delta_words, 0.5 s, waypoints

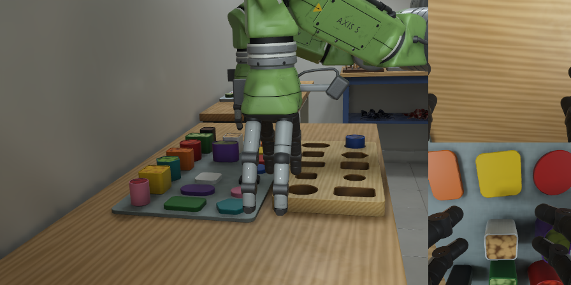R 80 249 1212, 0 100 0, -27 0 -96, 68, tips 18 -42 146, 18 42 147, -18 42 147, -18 -42 147. L 68 204 590, 0 100 0, -28 0 -96, 126, tips 18 74 147, 18 -74 147, -18 -74 147, -18 74 147. Base. Camera 342, -1 24 97, 100 5 0

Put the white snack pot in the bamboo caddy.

R left 46 down 16 away 11 tipaway 0 open 1t500500500i500500500m500500500r500500500 B500500500
